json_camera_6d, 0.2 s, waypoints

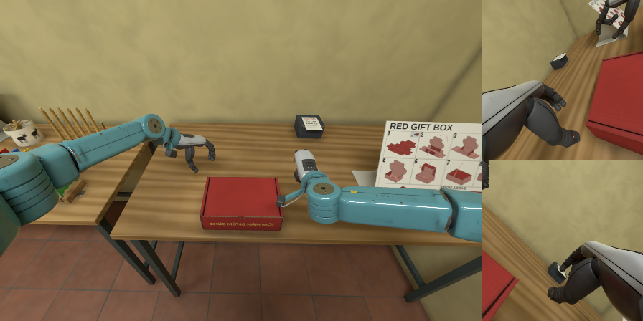R 178 23 629, 9 20 98, 2 -98 20, 24, tips 15 19 124, 15 73 125, 6 43 74. L -130 8 687, 19 76 63, -67 57 -48, 56, tips 15 -11 125, 21 -82 126, 4 -82 125. Base. Head 0 42. Camera 591, 0 -74 -67
{"right": {"position": [0.178, 0.023, 0.629], "rotation": [-0.996, -0.003, 0.089, 0.020, -0.980, 0.196], "gripper": 0.024, "thumb": [0.015, 0.019, 0.124], "index": [0.015, 0.073, 0.125], "middle": [0.006, 0.043, 0.074]}, "left": {"position": [-0.130, 0.008, 0.687], "rotation": [0.722, 0.327, -0.609, -0.665, 0.568, -0.484], "gripper": 0.056, "thumb": [0.015, -0.011, 0.125], "index": [0.021, -0.082, 0.126], "middle": [0.004, -0.082, 0.125]}, "base": [0.000, 0.000, 0.000], "head": [0.001, 0.731]}

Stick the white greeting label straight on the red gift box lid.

{"right": {"position": [0.229, 0.002, 0.643], "rotation": [-0.993, -0.007, 0.119, 0.016, -0.997, 0.079], "gripper": 0.014, "thumb": [0.015, 0.025, 0.124], "index": [0.015, 0.068, 0.125], "middle": [0.006, 0.043, 0.074]}, "left": {"position": [-0.130, 0.008, 0.687], "rotation": [0.722, 0.328, -0.609, -0.666, 0.568, -0.484], "gripper": 0.056, "thumb": [0.015, -0.011, 0.125], "index": [0.021, -0.081, 0.126], "middle": [0.004, -0.082, 0.125]}, "base": [0.000, 0.000, 0.000], "head": [0.001, 0.729]}
